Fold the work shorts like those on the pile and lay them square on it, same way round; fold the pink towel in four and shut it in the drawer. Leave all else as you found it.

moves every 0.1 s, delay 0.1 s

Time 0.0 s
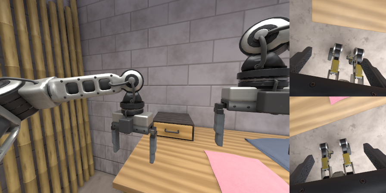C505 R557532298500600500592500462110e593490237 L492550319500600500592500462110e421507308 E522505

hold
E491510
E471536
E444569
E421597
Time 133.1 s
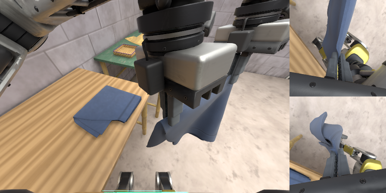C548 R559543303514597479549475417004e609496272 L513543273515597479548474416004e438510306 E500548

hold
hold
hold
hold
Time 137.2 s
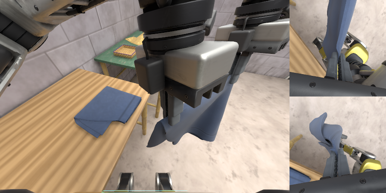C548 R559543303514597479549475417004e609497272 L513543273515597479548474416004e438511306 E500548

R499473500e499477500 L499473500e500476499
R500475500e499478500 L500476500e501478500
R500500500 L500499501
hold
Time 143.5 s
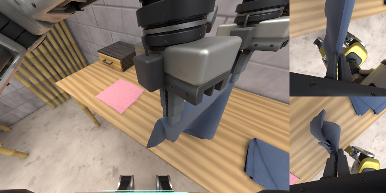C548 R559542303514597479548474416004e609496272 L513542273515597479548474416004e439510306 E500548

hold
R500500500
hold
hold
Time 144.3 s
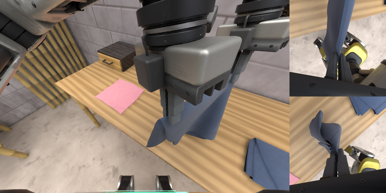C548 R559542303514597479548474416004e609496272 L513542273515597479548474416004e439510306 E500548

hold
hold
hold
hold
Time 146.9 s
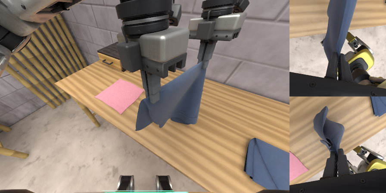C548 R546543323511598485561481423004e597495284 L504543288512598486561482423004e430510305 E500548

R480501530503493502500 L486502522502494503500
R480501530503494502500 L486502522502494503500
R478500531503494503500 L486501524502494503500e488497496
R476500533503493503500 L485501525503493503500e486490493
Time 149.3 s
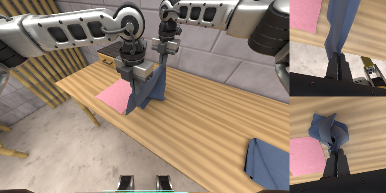C548 R524567361500600500584500445004e567511304 L493568315500600500584501445004e421519305 E500548

R521512486 L521512486
R520513487 L520513487
R519515488 L519514488
R519515488 L519515488
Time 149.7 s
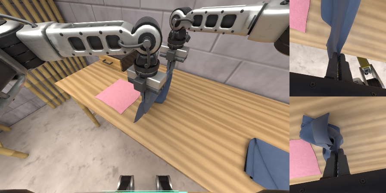C548 R533573355500600500584500445004e579511301 L502573309499600500584501445004e429521307 E500548

R519516488 L519516488
R519516489 L518516488
R518517489 L518517489
R518517489 L517517489
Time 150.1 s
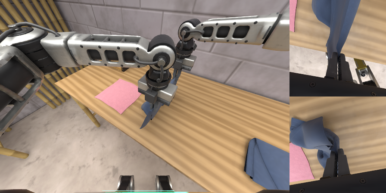C548 R541580350500600500584500445004e588513298 L510580304500600500584501445004e437524308 E500548

R517518489500500501500 L517518489
R517518489 L517519489500500500500
R517519489501500501500 L517520489
R516520490 L516520489501500501500
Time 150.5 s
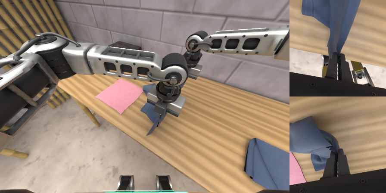C548 R548588345499600500584501445004e596516294 L517588300499600500584501445004e445528309 E500548

R516521490501500501500 L516520490
R516521490e513506491 L515520490501500501500
R516520490500500501500e513505490 L515521490
R515520490501499501500e512507491 L516521490500500501500
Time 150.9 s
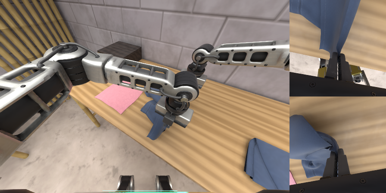C548 R555597341498600501584502445004e602520290 L524597295498600502584503445004e454533308 E500548

R515521490 L515520490
R515520490 L515520490
R515520490 L515521490
R515520490 L515520490
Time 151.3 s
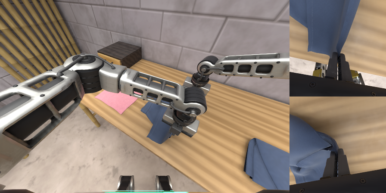C548 R562606337497600502584504446004e607523286 L531606291497600501584503445004e462538306 E500548

R515520491 L515520491
R515520491 L515520491
R515520491 L514520491
R514519491 L513518491
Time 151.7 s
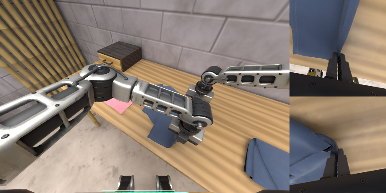C548 R568615333497600502584504446004e611527283 L537615287497600502584504445004e469543303 E500548

R509512494 L508511495
L503504498
hold
L500500500
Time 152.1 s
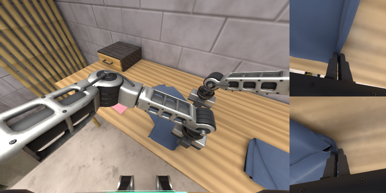C548 R571619331497600502584504446004e613529281 L540619285497600502584503445004e474546301 E500548

hold
R500500500500500500512 L500500500500500500512
hold
hold
hold
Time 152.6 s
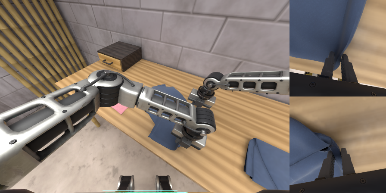C548 R571619331497600502584504446016e613529281 L540619285497600502584503445016e474546301 E500548

R500500500500500500517 L500500500500500500517
hold
R500498500500500500503 L500498500
R499488500499500499500 L498488500500500499500
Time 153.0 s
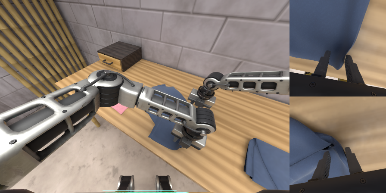C548 R571619331497600502584504446033e613529281 L540619285497600502584503445033e474546301 E500548

R497476501 L495477500499500498505
R495466501499500498500 L491469501499500498500
R494462501499500498500e499480499 L488467501499500498500
R491466501e497482501 L486472502499500498500
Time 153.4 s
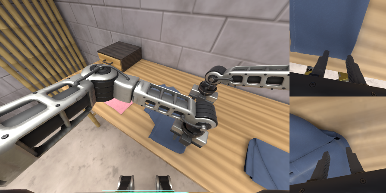C548 R570610331499600501584502446036e613526280 L538610285499600501584501445038e470542303 E500548

R489472501499500499503 L483479504498500498500
R487477502 L480482507
R484478504 L475484509499500499500
R481480505 L471486511499500498500
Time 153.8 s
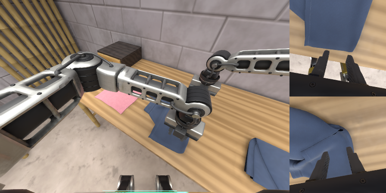C548 R565596332500600500584500446039e611519281 L531599287502600499584498445038e460536307 E500548

R479481506 L467487514498500498500
R476483507 L464489517498500498500
R474485507 L461491518
R471488507 L457494520499500499500
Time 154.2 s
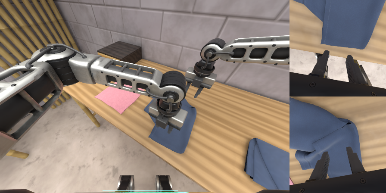C548 R557588334500600500584500446039e607516285 L517594293505600497583494445038e443533309 E500548

R472491508 L457496520499500499500
R481496505 L472499513499500499500
hold
R501500500500500501500 L501500500
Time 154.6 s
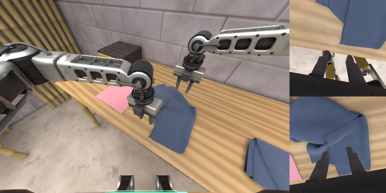C548 R546584337501600500584499446039e600514291 L501592300508600496583491445038e426532306 E500548

R501500500
R497500501 L500501500
R486502507 L505509496
R476503514501500501500 L511516492
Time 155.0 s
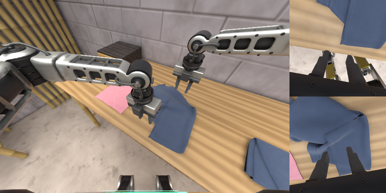C548 R546584337500600500584500446039e599514291 L501592300507600495583491445038e425532306 E500548

R470505518502500502500e475501516 L512520492500500501500
R469506518502500503500e473501516 L510520493
R470507517e473505515 L508519494501500501500
R470508516501500502500 L506519495
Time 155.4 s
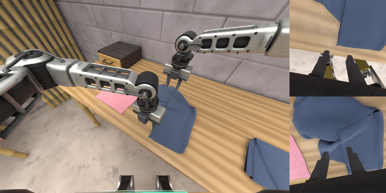C548 R534586344497600502584503446039e589515298 L506600297506600495583492445038e431537307 E500548

R471509516502500502500 L504518497
R472509516 L503518498
R472511516501500502500 L502518499
R472513515501500502500 L501518499
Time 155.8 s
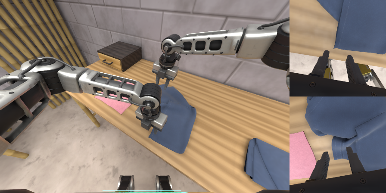C548 R522590351495600503584506446039e578519304 L508608296506600496583493445038e434541307 E500548

R473515515 L501517499
R475515514502500501500 L501515499
R485510508 L500510500
R495503503
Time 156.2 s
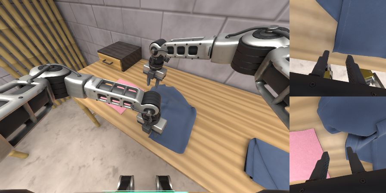C548 R510596357493600504584508446039e565525307 L508615295506600496583493445038e435545307 E500548

hold
R500500500
R500503501 L500500500
R500516507501500495500 L501504500
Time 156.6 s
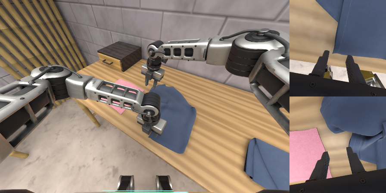C548 R509597358493600505583509446039e564526307 L508616295506600496583493445038e435546306 E500548

R501530514503500491500 L501508500
R500535516504500489500 L500509500500500501500
R501533515504500488500 L501509500
R502529511504500488500 L501509500501500501500
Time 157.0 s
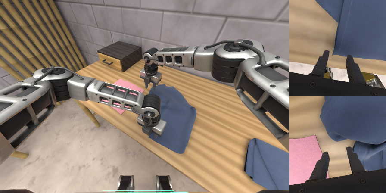C548 R509607363503600508584502446039e554532308 L508619295505600496583494445038e436547306 E500548

R502525508504500489500 L500508500
R502521505503500493500 L500508500
R501518503 L500508500
R501515502 L500508500
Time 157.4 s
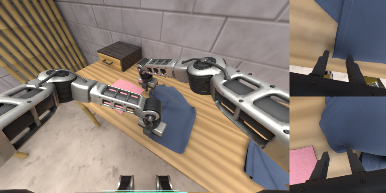C548 R510618366518598512583492445039e541541306 L509622295504600497584495445038e437549306 E500548

R500513501 L500507500
R500511500 L500507500
R500509500 L500506500
L500504500
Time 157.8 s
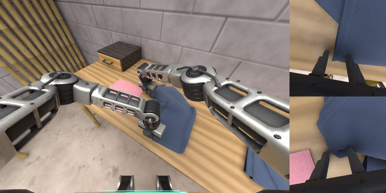C548 R510624367518598513583492445039e538545304 L509626295504600497584495445038e437550305 E500548

hold
hold
hold
R501503499500500500496 L501503499500500500494
R502503499500500500491 L502503499500500500489
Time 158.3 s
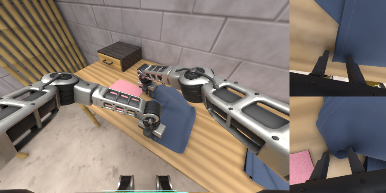C548 R510625367518597513583491445039e537546304 L509626296504600497584495445038e437551306 E500548

R503502498 L503503498
R503502498499500500494 L502503498499500499496
R504502498 L502503498
R503501498500500500495 L502503498499499500495
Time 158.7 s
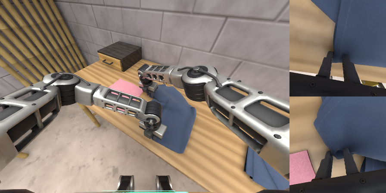C548 R511625366519597513583491445025e539545304 L510626295505600497583494445023e438551305 E500548

R504501498 L503503498499500500500
R504501498499500500495 L502502498499500500496
R503501498499500500500 L502502498499500499500
R502501499500500500495 L502503498499500499496
